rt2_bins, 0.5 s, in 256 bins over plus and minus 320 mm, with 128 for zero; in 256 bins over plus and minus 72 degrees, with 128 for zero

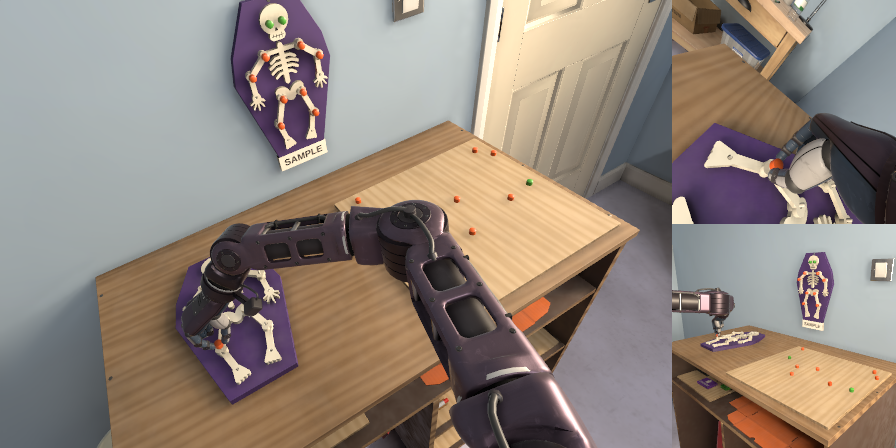R 495 -419 52, -1 0 -100, 87 48 0, 4, tips 13 27 104, 13 50 105, 5 37 60, -8 34 53, -18 34 48. Base. Camera 173 -108 640, 17 -70 -69, -99 -10 -13

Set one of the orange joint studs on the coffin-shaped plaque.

0 128 128 126 128 128 128 247 128 127 128 128 129 128 128 128 128 128 128 128 128 128 128 128 128 128
